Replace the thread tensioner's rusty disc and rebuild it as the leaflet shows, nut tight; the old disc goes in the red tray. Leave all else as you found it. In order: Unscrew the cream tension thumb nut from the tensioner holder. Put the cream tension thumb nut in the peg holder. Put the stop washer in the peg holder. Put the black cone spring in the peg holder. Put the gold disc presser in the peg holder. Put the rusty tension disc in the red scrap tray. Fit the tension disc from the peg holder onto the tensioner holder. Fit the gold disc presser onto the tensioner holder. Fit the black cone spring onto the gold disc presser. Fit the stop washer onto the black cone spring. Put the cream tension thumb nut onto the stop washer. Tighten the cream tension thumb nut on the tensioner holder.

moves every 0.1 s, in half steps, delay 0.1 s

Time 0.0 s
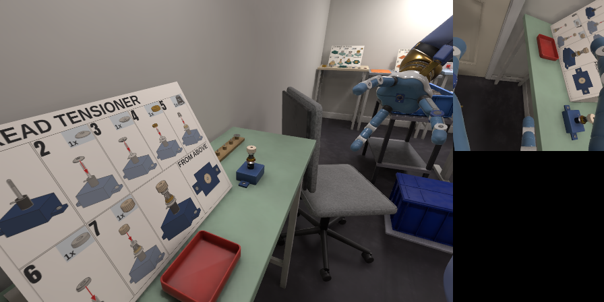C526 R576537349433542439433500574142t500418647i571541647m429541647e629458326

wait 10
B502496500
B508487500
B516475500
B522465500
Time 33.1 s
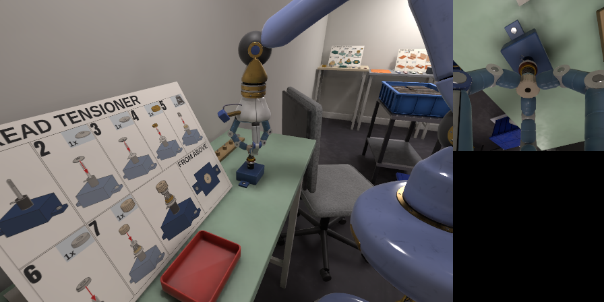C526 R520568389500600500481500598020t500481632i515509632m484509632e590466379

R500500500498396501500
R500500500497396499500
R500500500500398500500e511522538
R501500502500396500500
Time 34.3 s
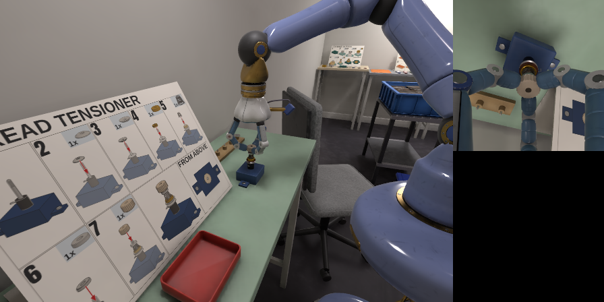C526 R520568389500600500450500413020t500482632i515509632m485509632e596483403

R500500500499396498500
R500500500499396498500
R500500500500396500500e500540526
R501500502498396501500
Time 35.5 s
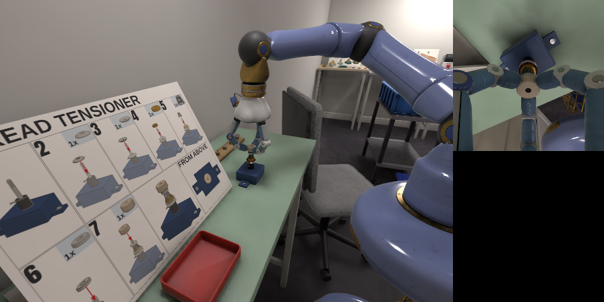C526 R521568389500600500600500498020t500482632i515509632m484509632e596503416

Rt500502499i497497498m504498498
Rt500501500i499499500m501499500
R500500500500502500500t500500501i500501500m499500500
R500500500500506500500t500499500i501501500m499501500
R500500500500516500500t500498500i501501500m499501500e498502501
R500500500500550500500t500497500i502501500m498501500
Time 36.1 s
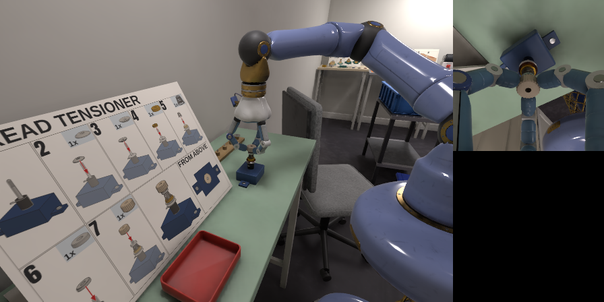C526 R521568389500600500600500494024t500480633i517510632m483510633e596503416

R500502500500586500500t500496500i503502500m497502500
R500500500500602500500t500498500e502468484
R500498500500604500500
R500500500500604500500i502500500
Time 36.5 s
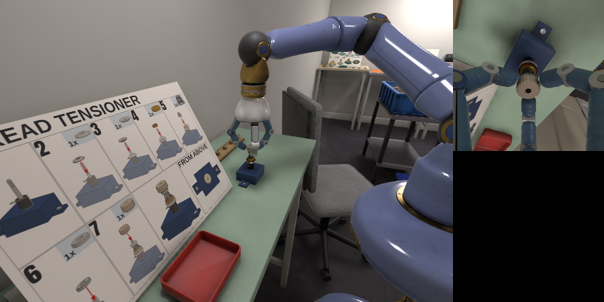C526 R521568389500600500576500435030t500477633i519512633m480512633e597496413

R500500500500604500500m499500500e500466478
R500498500500604500500t500499500
R500498500500604500500
R500498500500604500500e499464472
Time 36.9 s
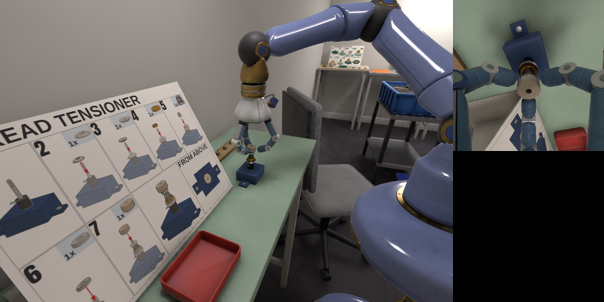C526 R520568389500600500516500401031t500477633i521512633m479512633e597490409

R500498500500604500500
R500500500500604500500e496466469
R500500500500602500500
R500500500500604500500e494466466
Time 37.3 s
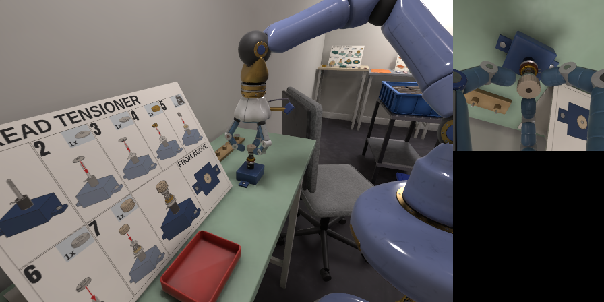C526 R521568389500600500432500427032t500476633i521512633m479512633e596480400

R500498500500604500500
R500498500500604500500e493470464
R500498500500604500500
R501500502500604500500e490474463
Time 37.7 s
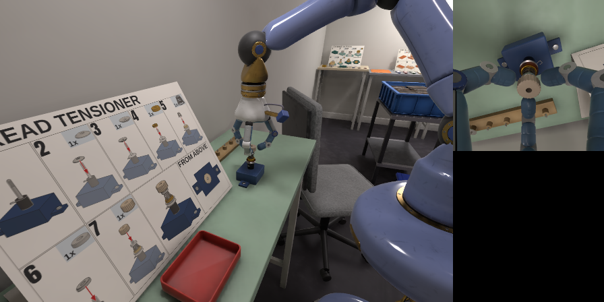C526 R520568389500600500401500489032t500476633i521512633m479512633e595474394

R500500500502602499500
R500498500502602499500e490480466
R500498500501604502500
R501500502501604502500
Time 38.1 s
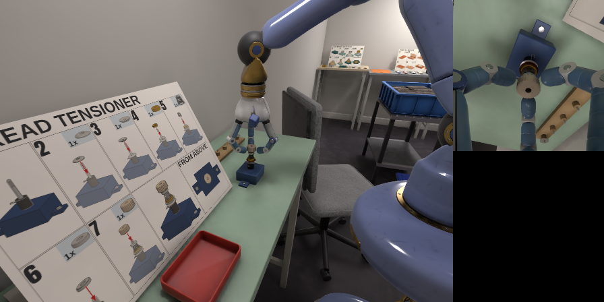C526 R520568389501600500423501564032t500476633i521512633m479512633e592469386

R500500500500604500500e490486470
R500498500500604500500
R500498500500604500500
R499500498500602500500e491490475
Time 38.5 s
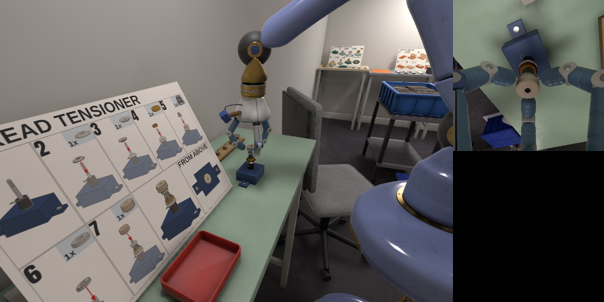C526 R521568389501600500493500600032t500476633i521512633m479512633e590465378

R500500500501604502500
R501498502502604499500
R502498499502604499500e492494481
R500500500500604500500
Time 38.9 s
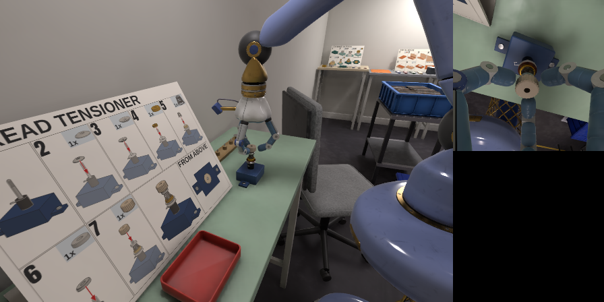C526 R521568389501600500567500574032t500476633i521512633m479512633e588463372

R500500500501596502500
R499498498501558502500
R500500500500520500500
R501500502
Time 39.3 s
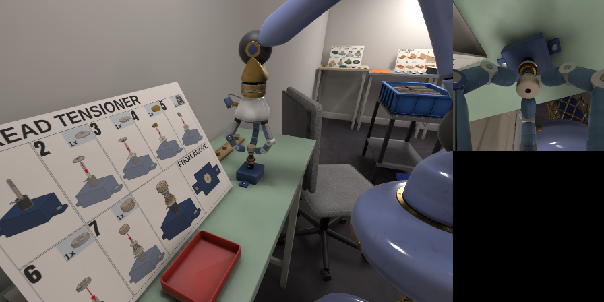C526 R520568389500600500598500518032t500476633i521512633m479512633e587462369

hold
Rt500503500i498499500m502499500
Rt500505500i496498500m504497500
R500500500500496500500t500505500
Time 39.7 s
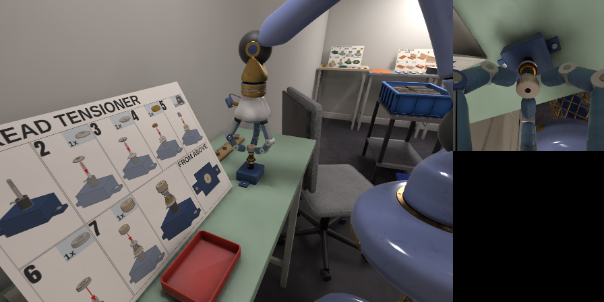C526 R521568389500600500599500517030t500477633i520512633m480512633e586462369

R499500498500494500500t500504500i496498500m504497500
R500500500500486500500t500499500i499500500m501500500
R500500500500452500500t500500498i497498498m503498497
R500500500500418500500t500503497i495497496m506497495e508506519
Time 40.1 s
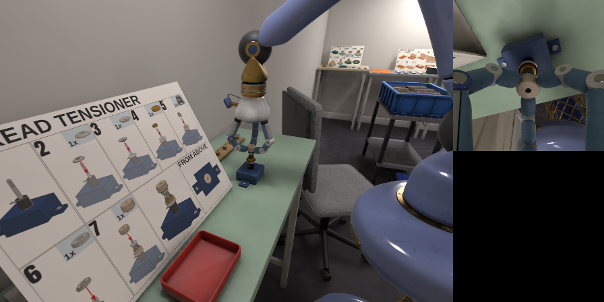C526 R520568389500600500596500528024t500480633i517510633m482510633e586462369

R500500500500402500500t500505497i494496495m508496495
R500500500500400500500i494496496
R500498500500400500500e509508525
R500498500499398498500
